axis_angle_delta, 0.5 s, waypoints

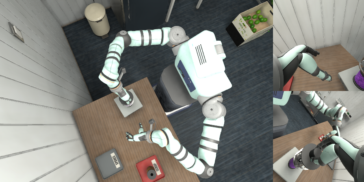R 473 -22 274, -1 -2 -100, -20 98 -2, 26, tips 13 18 104, 18 57 105, 3 56 105. L 506 155 232, 13 -57 -81, -97 -23 0, 77, tips 13 6 104, 18 -82 106, 4 -86 106. Camera 474 140 1154, -7 -19 -98, -92 40 -1

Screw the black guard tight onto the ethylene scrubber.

right position: 0.1 0.1 -6.0; rotation: -0.90 0.44 -0.01 0.8; gripper: 1.2; thumb: 0.3 2.9 -1.0; index: -0.1 -1.8 -0.6; middle: 0.1 -0.9 -0.3
left position: 0.0 0.0 0.0; gripper: 7.7; thumb: 0.0 0.0 0.0; index: 0.0 -0.4 -0.2; middle: 0.0 0.0 -0.1
